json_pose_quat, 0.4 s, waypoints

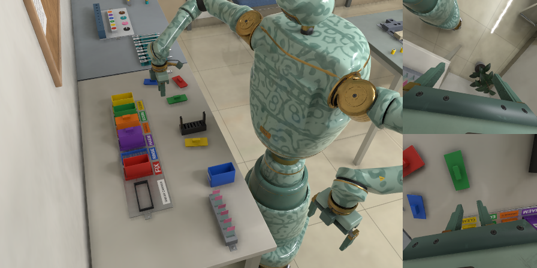R 330 -493 87, 1 0 -100, 22 97 0, 32. L 270 410 178, 1 -1 -100, 0 100 -1, 110. Base. Camera 823 631 1039, -37 -60 -71, -85 53 0
{"right": {"position": [0.330, -0.493, 0.087], "rotation": [0.007, 0.113, 0.994, -0.001], "gripper": 0.032}, "left": {"position": [0.270, 0.410, 0.178], "rotation": [0.003, -0.002, 1.000, -0.003], "gripper": 0.110}, "base": [0.000, 0.000, 0.000]}

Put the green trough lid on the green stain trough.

{"right": {"position": [0.256, -0.494, 0.057], "rotation": [0.003, 0.105, 0.994, 0.001]}}
